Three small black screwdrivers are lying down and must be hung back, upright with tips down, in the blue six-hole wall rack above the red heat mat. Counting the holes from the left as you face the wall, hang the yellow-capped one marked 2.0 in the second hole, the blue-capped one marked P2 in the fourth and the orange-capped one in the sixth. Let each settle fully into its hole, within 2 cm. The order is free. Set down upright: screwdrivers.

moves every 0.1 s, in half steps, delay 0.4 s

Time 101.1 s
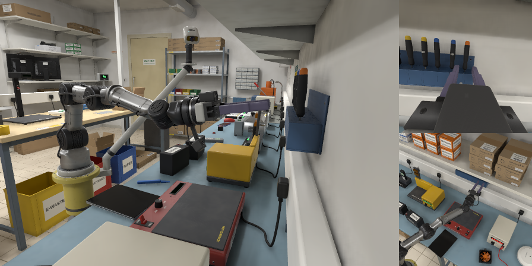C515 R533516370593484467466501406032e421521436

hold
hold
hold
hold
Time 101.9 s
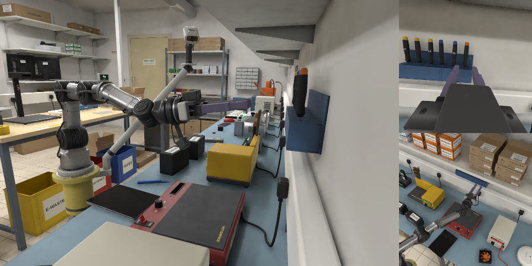C515 R526516372593485467467500406032e413518441

hold
hold
hold
hold
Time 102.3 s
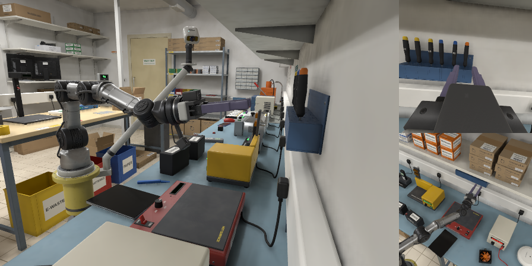C515 R526516372593485467467500406032e413518441

done
